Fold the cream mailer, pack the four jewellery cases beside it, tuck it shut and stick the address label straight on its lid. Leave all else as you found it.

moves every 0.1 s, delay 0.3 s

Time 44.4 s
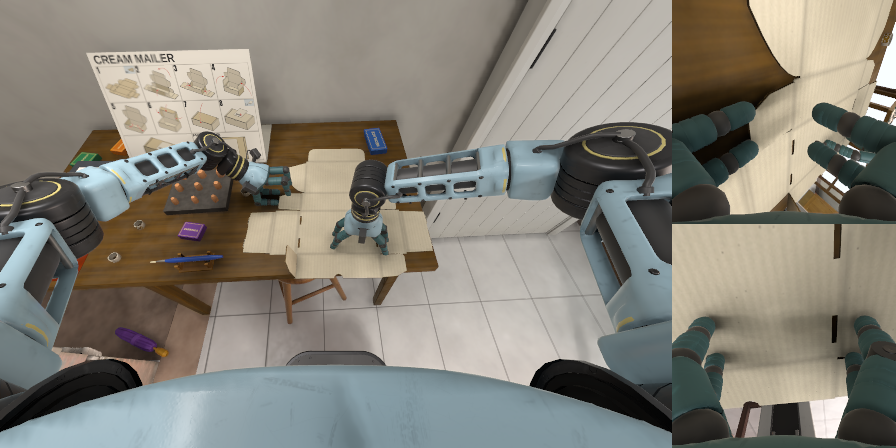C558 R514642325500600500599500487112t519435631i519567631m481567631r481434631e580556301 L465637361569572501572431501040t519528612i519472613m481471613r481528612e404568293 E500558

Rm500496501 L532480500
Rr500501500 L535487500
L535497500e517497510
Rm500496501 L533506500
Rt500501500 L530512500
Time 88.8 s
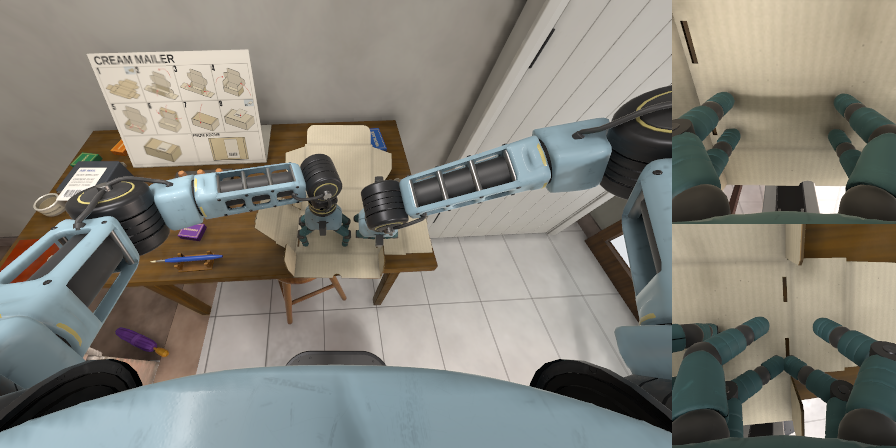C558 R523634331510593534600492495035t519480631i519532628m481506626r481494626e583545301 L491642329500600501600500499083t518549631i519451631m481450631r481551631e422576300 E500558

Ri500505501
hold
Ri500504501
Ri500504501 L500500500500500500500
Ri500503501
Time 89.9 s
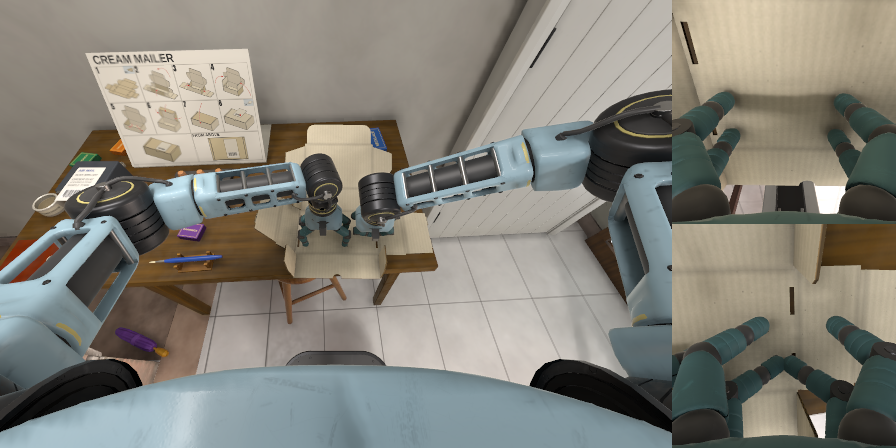C558 R522637332510595531600492495046t519480631i519543631m481506626r481494626e581547301 L492641328500600500600500499083t518550631i519451631m481450631r481550631e422575299 E500558

R498507502498500500500 L498510498
R498509502 L498510498499500500500
R498511502498500500500
R499511501
R500511501
R500510500 L498507498
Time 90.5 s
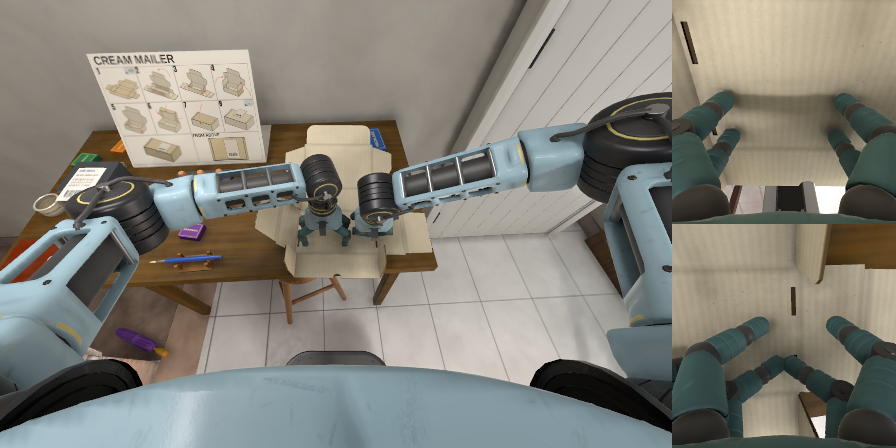C558 R521639334510595530600492495046t519480631i519543631m481506626r481494626e580548302 L491642329500600501600500499083t518550631i519450631m481450631r481550631e422576299 E500558

R500508500 L498501498500501500500
R501509499 L498492500
L498478504
L498467509500501500500
L499471508t500501500i500499500m500499500r500501500
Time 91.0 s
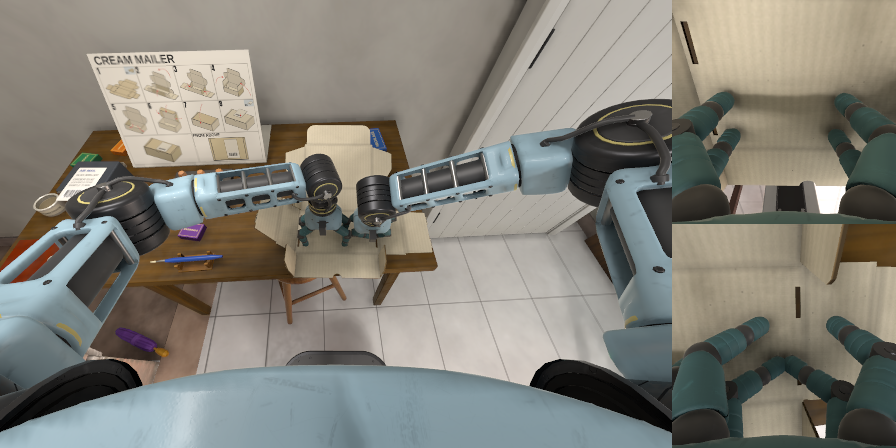C558 R521641334509595529600492495046t519480631i519543631m481507625r481495624e580550302 L491642329500600500600500498084t518550631i519450631m481451631r481550631e422575299 E500558

hold
hold
hold
hold
hold
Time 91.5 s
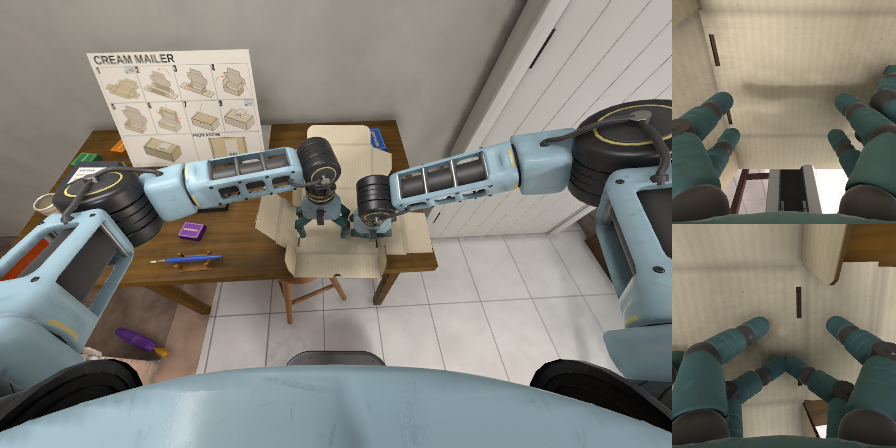C558 R521641334509595528600492495046t519480631i519543631m481507625r481495624e580550302 L491633331500600500600500498085t518550631i519450631m481450631r481550631e421572300 E500558

hold
hold
L500501500
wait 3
Rt500495500i500499497m500499500r500498501 L501514496
Rt500489491i500486482m500519493r500479494 L502526492500499500500
Rt500492482i500486482m500522488r500476489 L502530491
R501504499t500496483i500488484m500519487r500481487 L501524493
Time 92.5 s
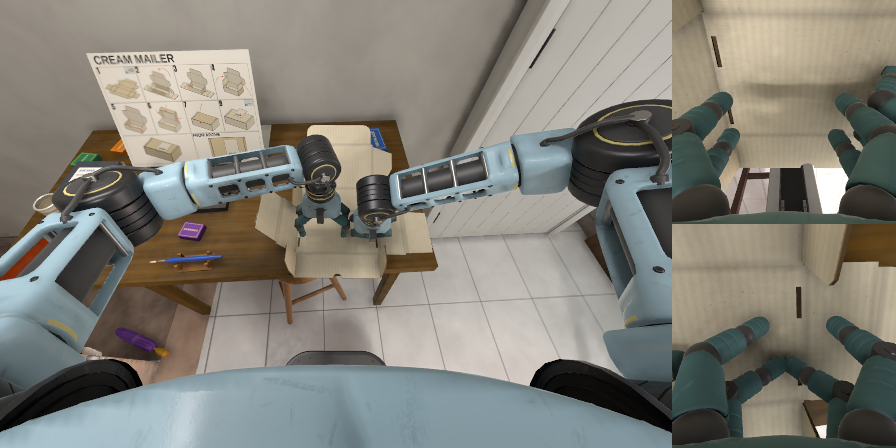C558 R521641334509595528600492495047t519479631i519543631m481507625r481495624e580550302 L491634331500600500600500498085t518551631i519450631m481450631r481551631e421572300 E500558

R498491498t500499488i500492490m500508491r500488493 L501518496
R496478496t500494499i500500499m500506500r500497496 L501514499t501504499
R498469490503498502500t500498501i500492498m500495499r500507495 L501511500t501504499
R501466484506496503500t500499498i500498498m500499498r500499500 Lt500503499
R505467476509495506500t500500496i500499497m500500497
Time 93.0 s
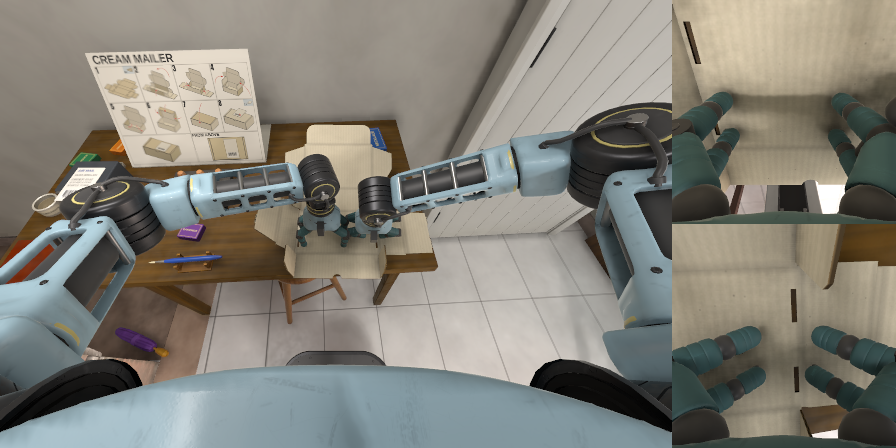C558 R522640334510596528599492493036t519475613i519527612m481526612r481478610e580550302 L491642328500600501600500497084t519550631i519449631m481449631r481551631e421575299 E500558

R508471468512494507500t500500497i500501498m500501498r500493502
R511473465514494508500i500498498m500500499r500498500 Lt500499500i500502501
R511477464514495509500t500501499i500500499m500500499r500498500e534491479 Lm500502501
R509487468512496508500 Lt500499501r500501501
R507500475509497507500 Lt500499501i500503501m500503501
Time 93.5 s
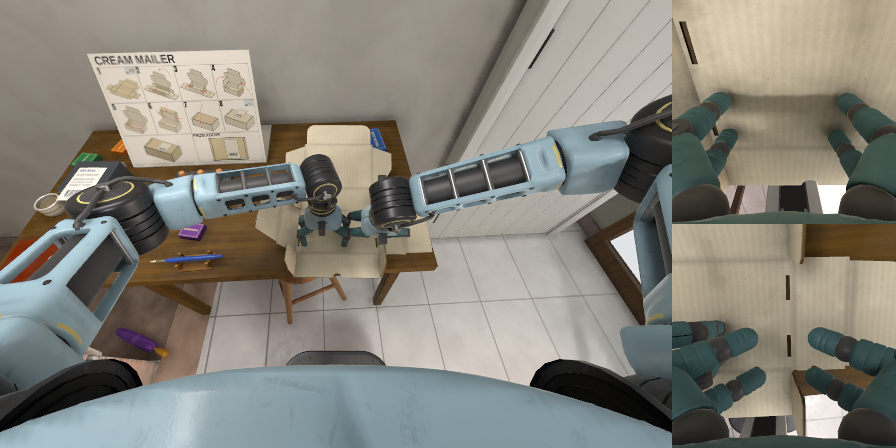C558 R524628325501591541600500499033t519474610i519524609m481525610r481477609e590544298 L491642329500600500600500497088t519552630i519448631m481448630r481550630e422575300 E500558

R504512484i500501501
R501518491 Lt500498500i500504501m500504501r500501501
R500516497501499501500
Lr500502501
Lt500498501i500505501m500504502
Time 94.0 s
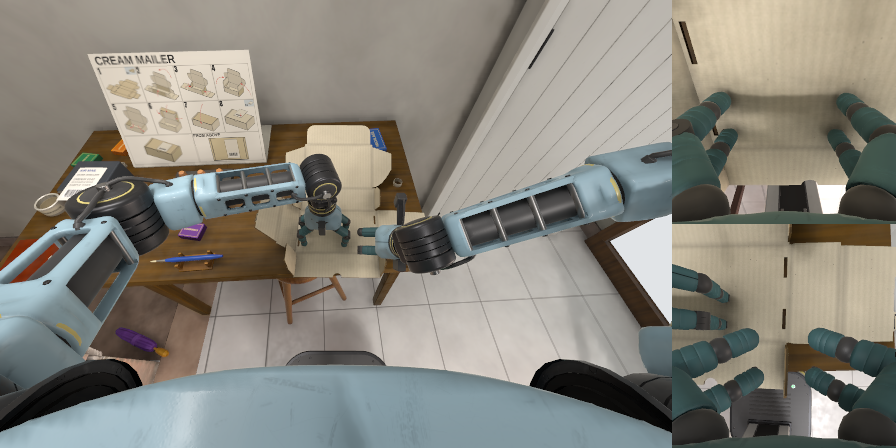C558 R526629317493587550600507502034t519475609i519525609m481525609r481475609e598545293 L491642329500600500600500497088t518552631i519448631m481448631r481550631e422576300 E500558

Lm500505502
hold
L499511500500499500500i500505501
Lm500505501
hold
Rt500506506i500496503m500496503r500504503
Lm500506501
Rt500506506i500496503m500496503r500504503
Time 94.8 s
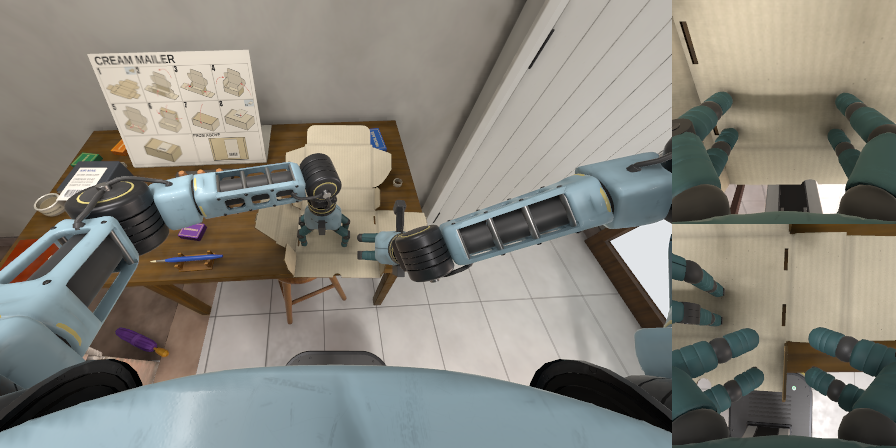C558 R526631317492586550600507503034t519475609i519525610m481525609r481475609e597547293 L491642329500600500600500497086t518551631i519449631m481448631r481550631e422575300 E500558

Rt500507506i500496503m500496503r500504503
Rt500507505i500496503m500496503r500504503
Rt500507505i500496503m500495503r500505503 Li500505501r500502500
Rt500506505i500498503m500495503r500505503 Lm500507501
Rt500502505i500501503m500495502r500505502 Lt500497500
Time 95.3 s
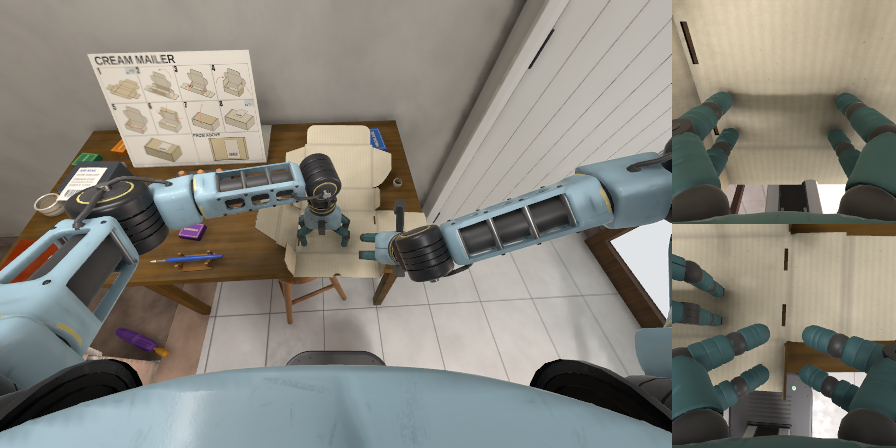C558 R526631317492586550600507503019t519485619i519520614m481520614r481481614e597547293 L491642329500600500600500497086t518551631i519449631m481449631r481550631e422575300 E500558

Rt500497505i500502503m500495502r500505502
Rt500494506i500503503m500495502r500505502
Rt500493506i500503503m500495502r500505502
Rt500494504i500503503m500495502r500505502
Rt500497502i500503503m500495502r500505502
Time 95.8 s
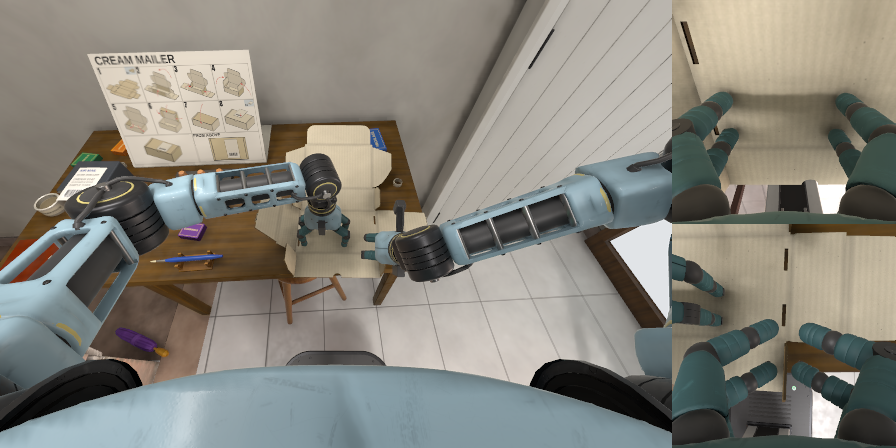C558 R526631317492586550600507503018t519486627i519520619m481513617r481488617e597547293 L491642329500600500600500497085t518551631i519449631m481449631r481551631e422575300 E500558

Ri500504503m500495502r500505502 Lt501498500
Ri500504503m500495501r500505501 Lm500508500
Ri500504503m500495501r500505501
R499503501i500504503m500495501r500505501 Lt500498500
R498504501i500504502m500495501r500505501 Lm500506501
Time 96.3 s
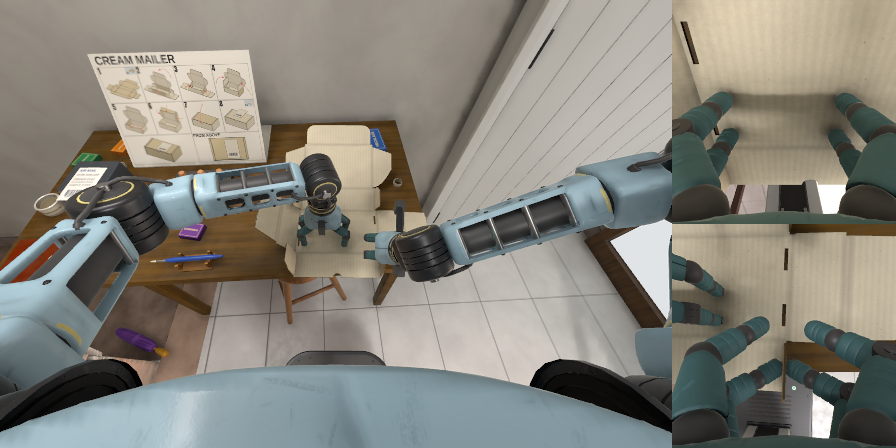C558 R526631317492586550600507503029t519480631i519526623m481508621r481492621e597547293 L491642329500600500600500497084t519550631i519450631m481450631r481551631e422575300 E500558

R498505501500501500500i500504502m500495501r500506500 Lr500501500
R499504501i500504502m500493500r500507499
Lm500504501
Lt500500501
hold
